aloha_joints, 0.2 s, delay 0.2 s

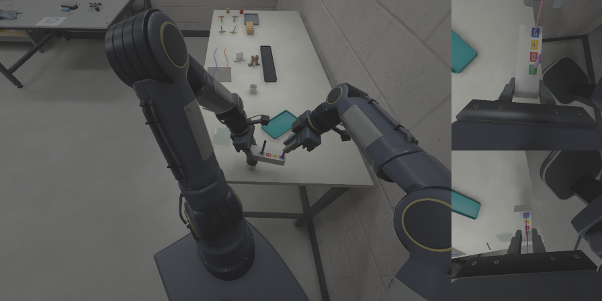R joints -46 67 8 52 2 75 -84, 382 281 200, -28 27 -92, -70 -72 0, 20. L joints 90 8 46 126 9 35 80, 313 361 118, 30 -31 -90, -71 -70 0, 45. Torso joints 536. Camera 10 64 719, 30 49 -82, 85 -52 0
[1.564, 0.147, 0.807, 2.197, 0.164, 0.612, 1.396, 0.41, -0.800, 1.165, 0.143, 0.903, 0.041, 1.309, -1.462, 0.18, 0.536]

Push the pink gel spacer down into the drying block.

[1.569, 0.146, 0.809, 2.197, 0.172, 0.614, 1.388, 0.32, -0.774, 1.079, 0.150, 0.895, 0.037, 1.406, -1.467, 0.37, 0.536]
